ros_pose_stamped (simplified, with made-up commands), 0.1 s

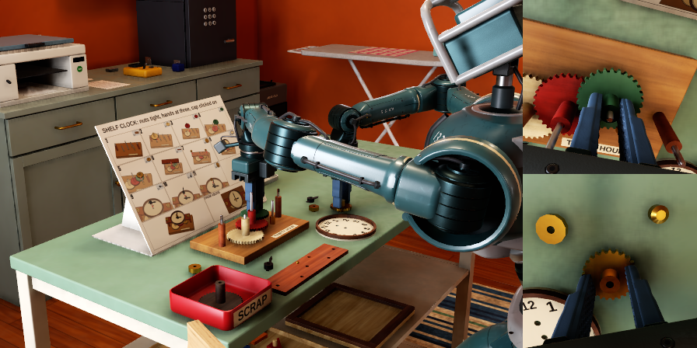R 419 -255 29, 0 0 -100, -15 -99 0, 31. L 550 -42 63, 0 0 -100, -15 -99 0, 17. Base. Camera -140 1253 604, 44 -85 -30, -89 -46 0
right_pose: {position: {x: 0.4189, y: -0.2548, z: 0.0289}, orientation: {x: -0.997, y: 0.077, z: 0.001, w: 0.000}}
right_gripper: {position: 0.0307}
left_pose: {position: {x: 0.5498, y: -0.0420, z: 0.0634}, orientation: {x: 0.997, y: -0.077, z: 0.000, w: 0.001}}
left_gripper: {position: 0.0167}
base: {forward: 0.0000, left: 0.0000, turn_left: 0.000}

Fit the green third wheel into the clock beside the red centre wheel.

right_pose: {position: {x: 0.4191, y: -0.2550, z: 0.0290}, orientation: {x: -0.997, y: 0.077, z: 0.003, w: 0.004}}
right_gripper: {position: 0.0000}
left_pose: {position: {x: 0.5499, y: -0.0419, z: 0.0626}, orientation: {x: 0.997, y: -0.077, z: 0.000, w: 0.001}}
left_gripper: {position: 0.0307}
base: {forward: 0.0001, left: 0.0000, turn_left: 0.000}
